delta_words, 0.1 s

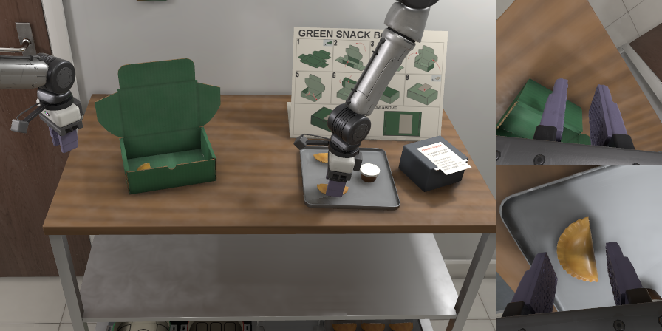R 229 868 1070, -7 100 1, 11 0 99, 52. L -398 749 1056, 0 100 0, -70 0 71, 26. Base. Camera 903, 1 61 79, 100 -2 0

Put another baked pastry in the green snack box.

R left 1 down 11 near 1 tipaway 0 L right 0 B500500500
